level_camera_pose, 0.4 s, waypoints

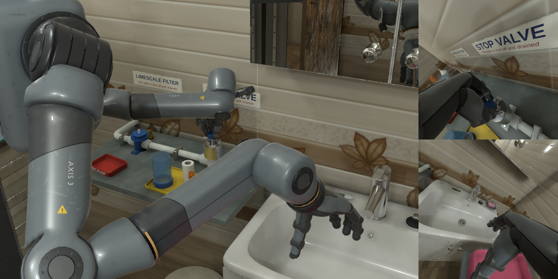R 174 604 716, 0 100 1, 82 0 57, 96, tips 17 -13 122, 29 106 123, 6 107 125, -18 107 121. L -23 692 1318, 0 100 1, 47 1 -88, 16, tips 17 -30 123, 25 -63 124, 6 -62 124, -14 -43 56. Base. Camera 819, -2 48 88, 100 5 0
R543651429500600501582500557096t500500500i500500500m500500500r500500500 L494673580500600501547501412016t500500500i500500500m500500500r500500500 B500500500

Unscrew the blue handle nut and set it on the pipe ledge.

L494673579500600501537501407018t499502500i500498500m500499500r500501500
